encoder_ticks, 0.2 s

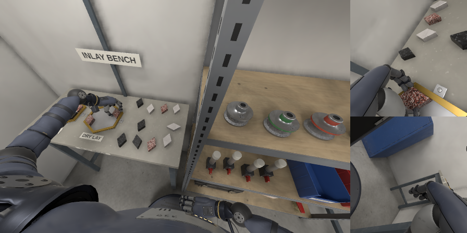R joints -7 49 -62 113 -109 23 82, 189 -60 708, 34 34 -88, -38 90 20, 96, tips 15 -12 123, 21 106 124, 4 106 125, -13 107 122, -28 104 102. L joints 19 57 -17 76 83 -56 -42, 542 469 851, 2 -1 -100, -86 51 -2, 41, tips 14 -18 125, 24 -74 126, 6 -74 126, -10 -43 56, -22 -42 51. Torso joints 736. Base. Camera 124 15 1441, 61 12 -79, 20 -98 0
1973,2608,1345,3334,804,2305,2982,96,15,-12,123,21,106,124,4,106,125,-13,107,122,-28,104,102,2262,2702,1859,2907,2998,1409,1567,41,14,-18,125,24,-74,126,6,-74,126,-10,-43,56,-22,-42,51,736,0,0,2048

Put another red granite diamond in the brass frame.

1973,2608,1345,3334,804,2305,2982,96,15,-12,123,21,106,124,4,106,125,-13,107,122,-28,104,102,2263,2701,1858,2907,2997,1409,1568,48,14,-16,125,24,-79,126,6,-77,126,-10,-43,56,-21,-41,51,736,0,0,2048
